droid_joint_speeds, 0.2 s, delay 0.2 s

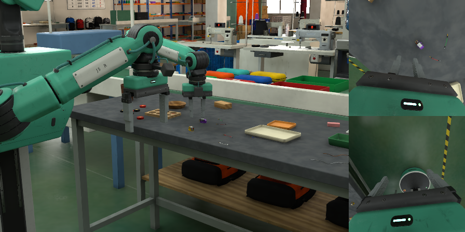R joints 90 5 -63 73 81 -115 67, 624 39 173, 0 0 -100, 0 -100 0, 110. L joints 52 112 -57 118 -80 81 147, 338 590 46, 0 0 -100, 67 74 0, 33. Torso joints 481. Camera 1403 -721 458, -65 72 -24, 74 67 -1

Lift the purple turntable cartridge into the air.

[0.00, 0.00, 0.00, 0.00, 0.00, 0.00, 0.00, 0.00, 0.03, 0.03, -0.03, -0.02, 0.02, -0.03, -1.82, 0.70, -0.001]
